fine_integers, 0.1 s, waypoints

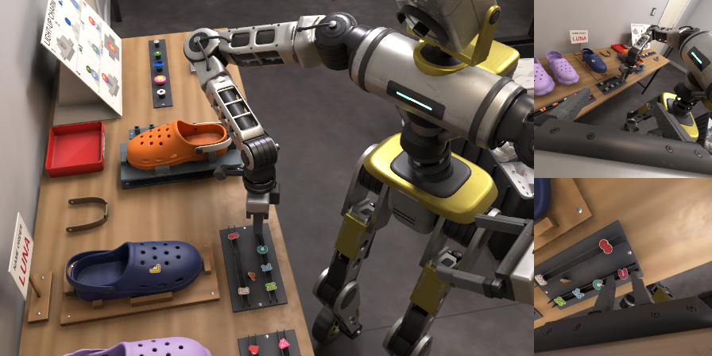R 300 -219 846, 4 0 -100, -76 -65 -3, 27. L 318 227 1164, 3 -90 -43, -100 -5 5, 110. Base. Camera 892 376 1830, -51 -49 -71, -68 73 -1
29953,-21933,84643,-28391,13027,-576,2698,31807,22729,116372,15835,-14587,9558,11000,0,0,0

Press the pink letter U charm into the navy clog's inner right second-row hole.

30057,-21907,82936,-28518,13092,-51,2698,31775,22727,116368,15831,-14592,9559,11000,-50,1,-4
